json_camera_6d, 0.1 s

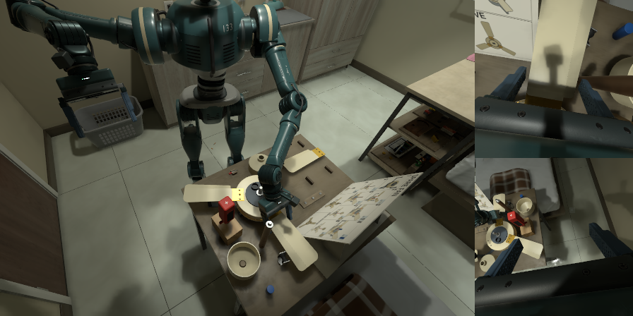R -317 -81 533, 32 93 20, -85 37 -37, 110. L 153 237 796, 23 88 42, -84 40 -36, 87. Base. Camera 1607, 4 -64 -77
{"right": {"position": [-0.317, -0.081, 0.533], "rotation": [0.415, 0.057, -0.908, -0.853, 0.373, -0.366], "gripper": 0.110}, "left": {"position": [0.153, 0.237, 0.796], "rotation": [0.486, 0.271, -0.831, -0.843, 0.395, -0.364], "gripper": 0.087}, "base": [0.000, 0.000, 0.000]}

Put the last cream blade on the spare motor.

{"right": {"position": [-0.317, -0.082, 0.533], "rotation": [0.415, 0.057, -0.908, -0.853, 0.373, -0.366], "gripper": 0.110}, "left": {"position": [0.150, 0.219, 0.789], "rotation": [0.493, 0.268, -0.828, -0.838, 0.401, -0.369], "gripper": 0.087}, "base": [0.000, 0.000, 0.000]}
